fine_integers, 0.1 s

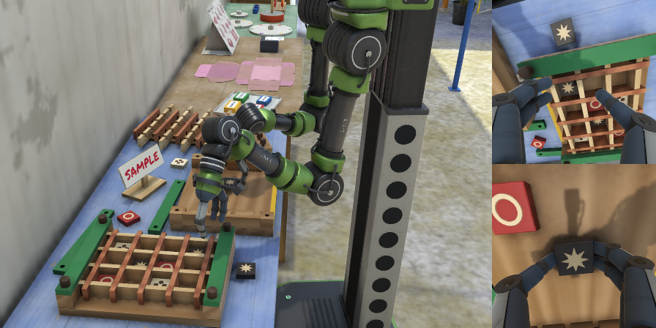R 383 -5 44, -2 1 -100, -99 14 3, 43, tips 0 -29 144, 12 31 147, -12 31 147. L 438 391 154, 0 0 -100, 43 90 0, 59, tips 0 39 145, 12 -38 146, -12 -38 146. Base. Camera 410 1507 914, -5 -88 -47, -100 5 1
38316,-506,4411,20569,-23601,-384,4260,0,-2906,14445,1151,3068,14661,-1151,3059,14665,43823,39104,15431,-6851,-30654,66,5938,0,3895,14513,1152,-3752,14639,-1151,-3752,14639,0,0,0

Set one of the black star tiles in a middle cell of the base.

38340,-492,4211,20581,-23598,-402,2791,0,234,13199,1151,181,13669,-1152,171,13672,43811,39110,15436,-6849,-30650,73,5940,0,3921,14515,1152,-3762,14651,-1152,-3762,14651,-7,-6,-2
